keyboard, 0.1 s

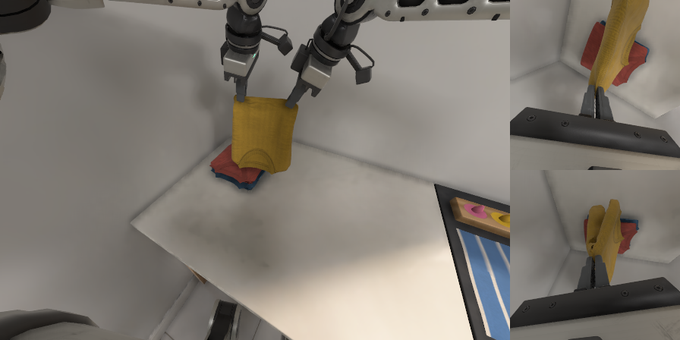R 92 176 424, -31 88 36, -28 28 -92, 4. L -36 176 463, -10 94 32, -27 29 -92, 5. Base. Camera 438, 0 70 71, 100 0 0

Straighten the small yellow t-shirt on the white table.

R> d3 r4 w1 i1 q1 x4 L> d2 r4 q1 x5
